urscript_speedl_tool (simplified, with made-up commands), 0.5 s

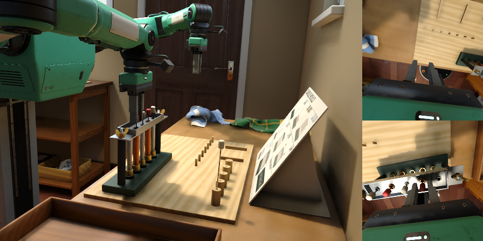R -111 196 873, 1 100 0, -28 0 -96, 24. L 65 94 1289, 0 100 0, -27 0 -96, 27. Base. Camera 387, 1 22 97, 100 -4 0

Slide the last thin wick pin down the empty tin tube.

right: speedl(in_tool([0.000, 0.000, -0.040, 0.00, 0.00, 0.00]), a=5)
right: rq_move(200)
left: speedl(in_tool([0.000, 0.000, 0.000, 0.00, 0.00, 0.00]), a=5)
left: rq_move(193)
set_base([0.000, 0.000, 0.000])
